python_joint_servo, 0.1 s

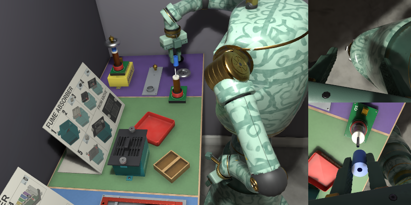R joints 89 25 -81 115 130 -122 -11, 378 -63 1068, 0 0 -100, -62 -79 0, 23. L joints -41 35 -31 108 -10 -34 38, 95 209 671, 37 -21 -91, -51 -86 -1, 71. Torso joints 379. Base. Camera -147 921 1750, 44 -64 -64, -87 -47 -13
right.servo_j([1.561, 0.437, -1.406, 2.005, 2.277, -2.127, -0.186])
right.gripper.move(0.023)
left.servo_j([-0.724, 0.609, -0.548, 1.885, -0.170, -0.593, 0.655])
left.gripper.move(0.071)
torso.move(0.379)
base.move(0.000, 0.000, 0.000)

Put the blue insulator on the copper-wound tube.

right.servo_j([1.548, 0.446, -1.403, 1.995, 2.266, -2.129, -0.207])
right.gripper.move(0.000)
left.servo_j([-0.723, 0.609, -0.548, 1.885, -0.169, -0.595, 0.655])
